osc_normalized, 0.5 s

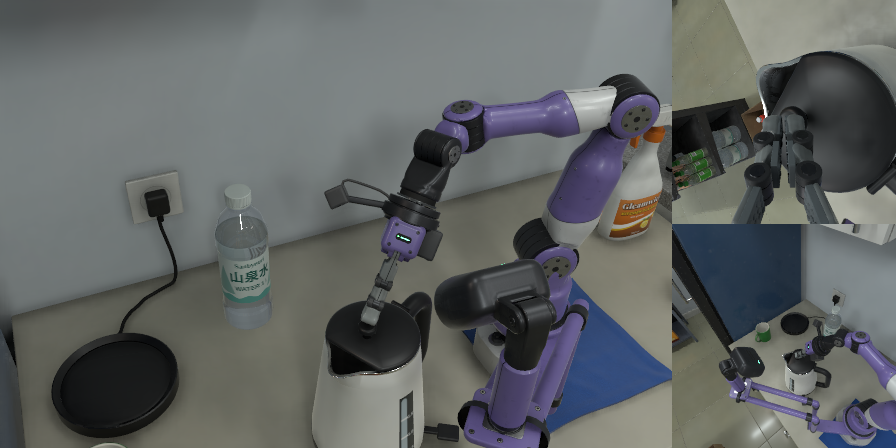R 178 238 243, 15 59 -79, 25 -80 -55, 2. Camera 3 816 846, 28 -74 -62, -93 -36 1

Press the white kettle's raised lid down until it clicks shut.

[-0.010, -0.073, 0.068, -0.036, 0.054, -0.016, 0.85]
